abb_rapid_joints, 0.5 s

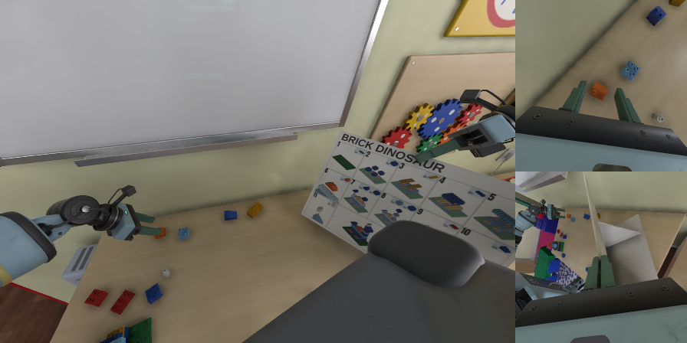R joints 145 117 -90 101 -55 98 -15, 288 -553 320, 43 59 -68, 32 -81 -49, 3. L joints 104 30 -98 70 -71 49 -45, 622 115 56, 13 -51 -85, -97 -26 1, 52. Torso joints 427. Base. Camera 177 -40 565, 67 -36 -65, -47 -88 0
T_ROB_R: MoveAbsJ [144.5,116.9,-90.1,100.9,-54.5,97.7,-14.8], vmax, fine, tool0;
T_ROB_R: g_MoveTo 2.7;
T_ROB_L: MoveAbsJ [103.5,30.2,-98.1,70.2,-71.4,49.3,-44.9], vmax, fine, tool0;
T_ROB_L: g_MoveTo 51.6;
Set_torso [427.2];
Set_base [0.0,0.0,0.0];

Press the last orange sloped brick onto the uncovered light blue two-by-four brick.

T_ROB_R: MoveAbsJ [144.5,116.8,-90.1,100.7,-54.3,97.8,-14.6], vmax, fine, tool0;
T_ROB_R: g_MoveTo 0.0;
T_ROB_L: MoveAbsJ [101.5,25.6,-93.3,58.8,-65.2,61.7,-68.2], vmax, fine, tool0;
